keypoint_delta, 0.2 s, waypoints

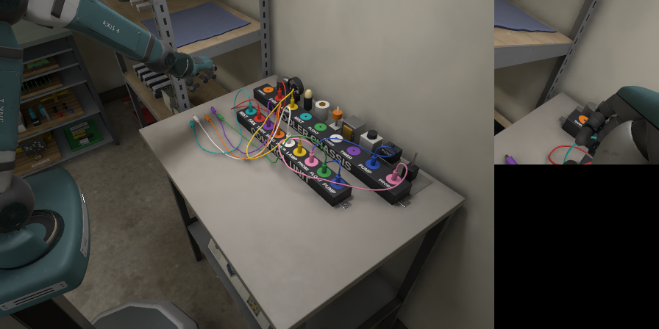R -173 531 910, -5 95 32, 74 -18 65, 11, tips 17 29 106, 17 65 108, 7 44 74. Base. Camera 1537, -5 69 72, 100 8 0

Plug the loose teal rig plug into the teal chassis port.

R485529487474492509486495510i500500500m500500500 B500500500
